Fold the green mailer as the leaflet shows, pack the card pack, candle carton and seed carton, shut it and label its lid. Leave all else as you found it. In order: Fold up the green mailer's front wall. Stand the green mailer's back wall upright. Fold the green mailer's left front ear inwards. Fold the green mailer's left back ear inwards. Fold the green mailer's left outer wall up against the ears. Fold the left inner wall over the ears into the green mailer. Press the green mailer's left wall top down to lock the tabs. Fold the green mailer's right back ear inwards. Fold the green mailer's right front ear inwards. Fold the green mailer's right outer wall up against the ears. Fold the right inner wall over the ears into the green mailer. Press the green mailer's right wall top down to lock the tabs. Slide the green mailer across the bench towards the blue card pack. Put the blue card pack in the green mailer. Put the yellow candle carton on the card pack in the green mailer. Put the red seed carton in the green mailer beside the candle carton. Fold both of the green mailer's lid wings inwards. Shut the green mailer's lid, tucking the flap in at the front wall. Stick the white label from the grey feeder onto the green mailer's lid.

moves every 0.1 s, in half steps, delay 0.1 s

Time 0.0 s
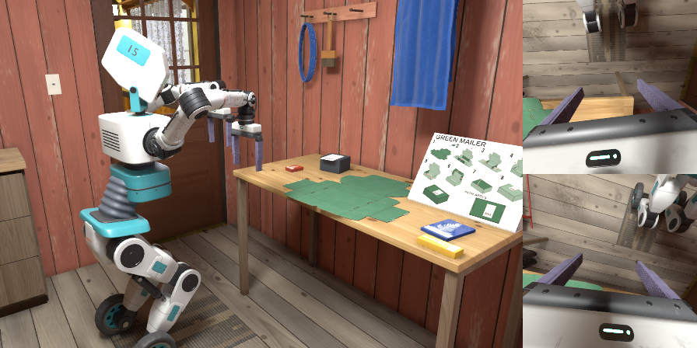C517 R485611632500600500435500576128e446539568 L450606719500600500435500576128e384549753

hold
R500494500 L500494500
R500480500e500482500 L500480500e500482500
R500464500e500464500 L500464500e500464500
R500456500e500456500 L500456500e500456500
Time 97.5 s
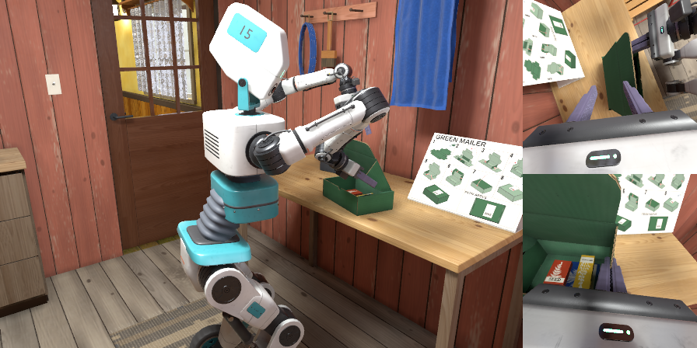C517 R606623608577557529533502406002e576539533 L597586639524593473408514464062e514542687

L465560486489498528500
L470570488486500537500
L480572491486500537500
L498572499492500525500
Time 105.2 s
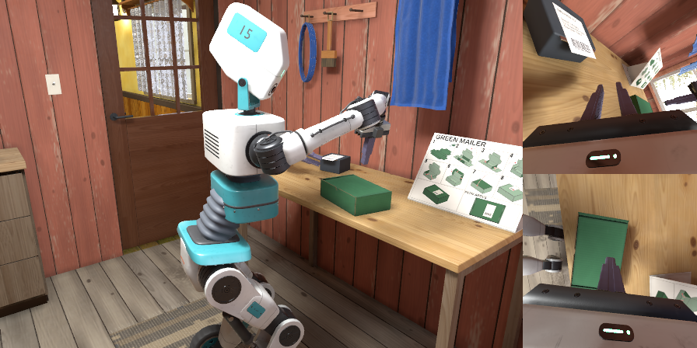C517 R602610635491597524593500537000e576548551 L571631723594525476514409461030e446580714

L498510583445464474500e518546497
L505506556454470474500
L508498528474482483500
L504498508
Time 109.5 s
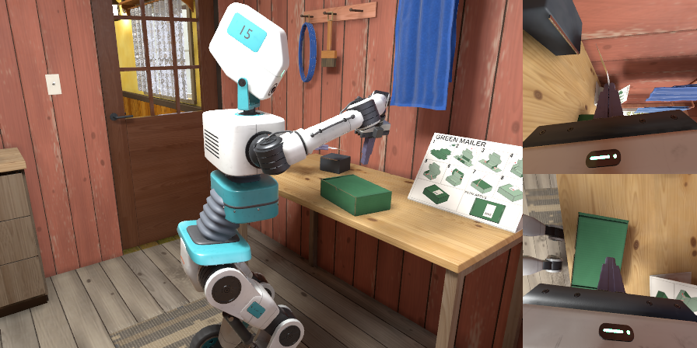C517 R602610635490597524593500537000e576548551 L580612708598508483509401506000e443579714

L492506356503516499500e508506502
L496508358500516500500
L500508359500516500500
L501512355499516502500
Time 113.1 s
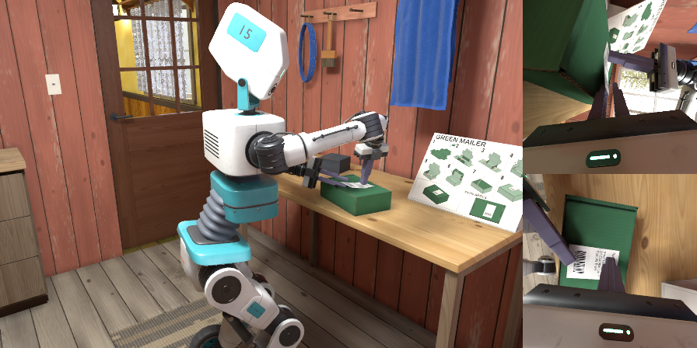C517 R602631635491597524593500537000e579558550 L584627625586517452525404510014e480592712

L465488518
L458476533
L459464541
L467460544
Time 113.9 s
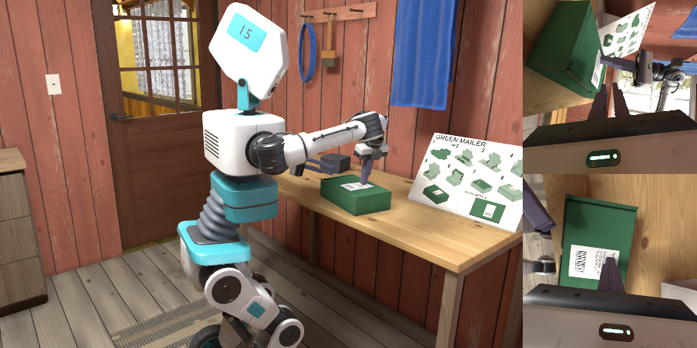C517 R602630635490597524593500537000e579557550 L572617636586518452525404510014e460583716

R468482488e501474477 L500500500
R463498484e502476473
R465512486
R478524491
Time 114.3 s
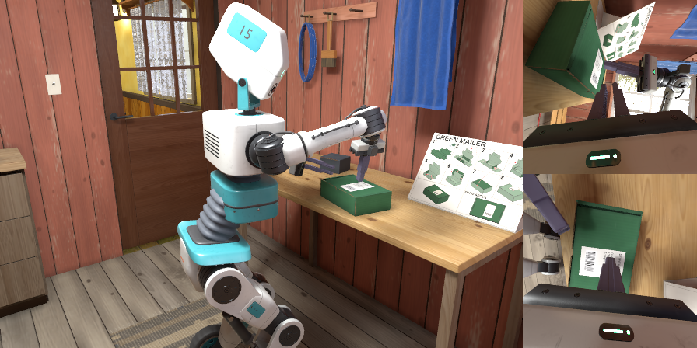C517 R596628632491597524593499537000e579552545 L572617636586517452525404510014e460583716

R493532496
R500522500
R500508500
hold
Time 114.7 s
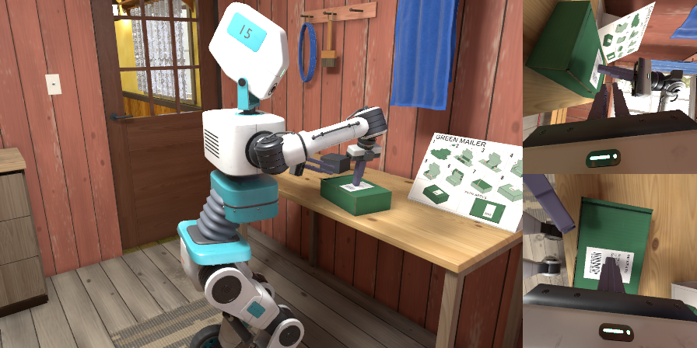C517 R594631631491597524593499537000e580553544 L571617636586517452525404510014e460583716

R500506500
R500492500
R496478499
R483472494
R468482488
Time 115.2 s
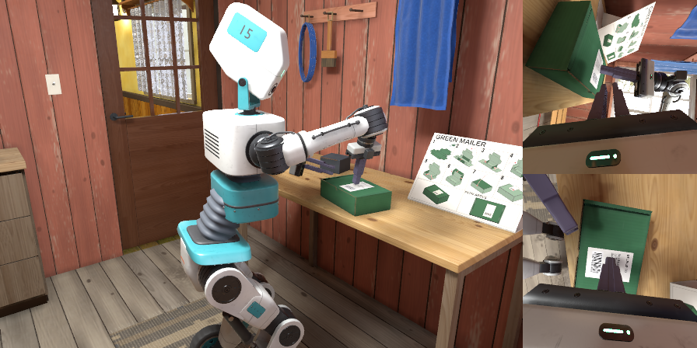C517 R592628631491597524593500537000e579551543 L572617636586517452525404510014e460583716

R461498485
R463512484
R478526491
R492530498
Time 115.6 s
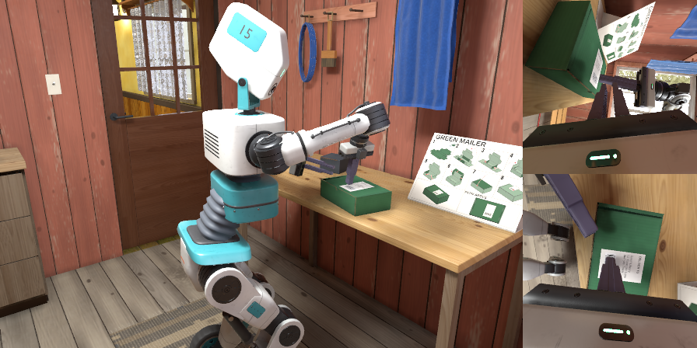C517 R585630628491597524593499537000e580550539 L572617636586517452525404510014e460583716

R498522499
hold
hold
R500506500
R500492500
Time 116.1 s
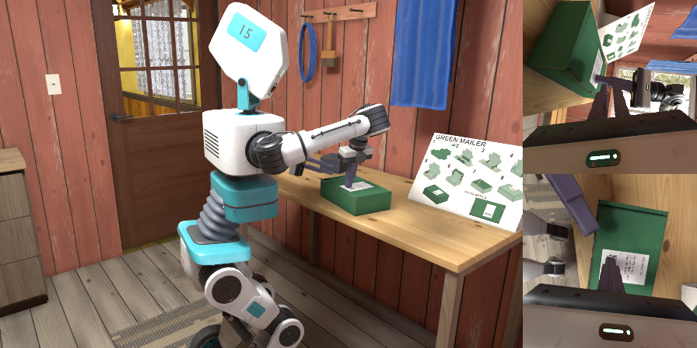C517 R585632628491597524593499537000e580551539 L572617636586517452525404510014e460583716

R500474500
R500456500
R500452500e492474499
R500470500
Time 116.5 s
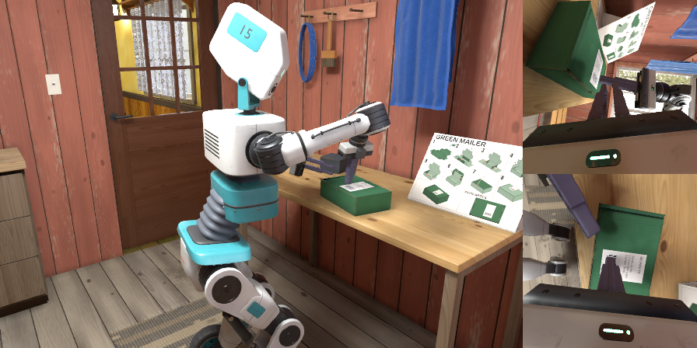C517 R585625628491597524593500537000e579547538 L572617636586517452525404510014e460583716

hold
R500500500
hold
R501496498500500500540 L501498503500500500540
R505476485500500500540 L505484516500500500540
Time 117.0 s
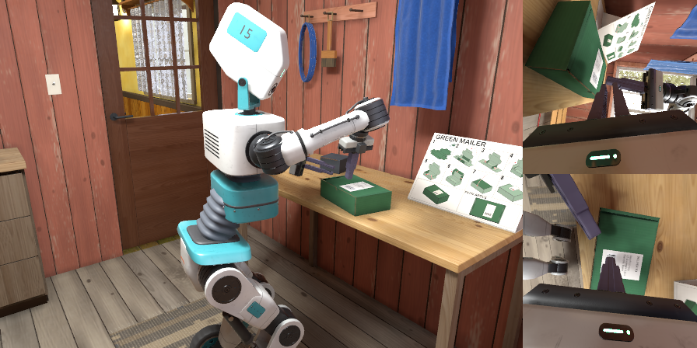C517 R585623628491597524593500537000e579546538 L572617636586517452525404510014e460583716

R512452470500500500540 L509468530500500500540
R518438458500500500540 L511460537500500500540
R522436446499500502540 L510460539500500500540
R527448431499500502540 L511462537500500500540
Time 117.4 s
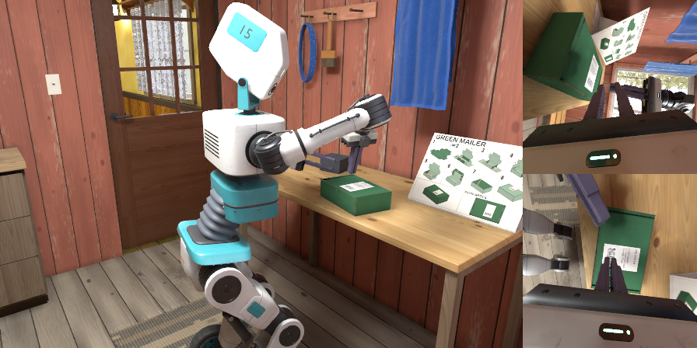C517 R588612621491597524593500537025e578542530 L574610642586517452525404510046e455579716

R532462420500500500540 L510466533500500500526
R534472414500500500525e491494432 L505480518
R534478414e488496433
R528482427 L500500500
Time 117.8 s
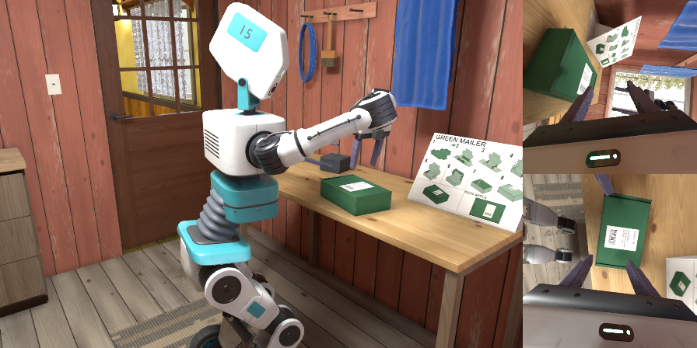C517 R595604603490596525593500537080e576541514 L575605648586518452525404510080e452577716

R522488444
R512494470
R505498491
hold
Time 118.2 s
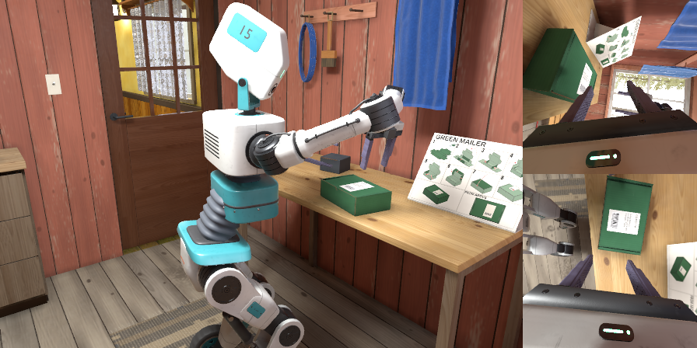C517 R599602593490596525593500537080e575541508 L575605648586518452525404510080e453577716

R500500500498500499500
hold
hold
hold
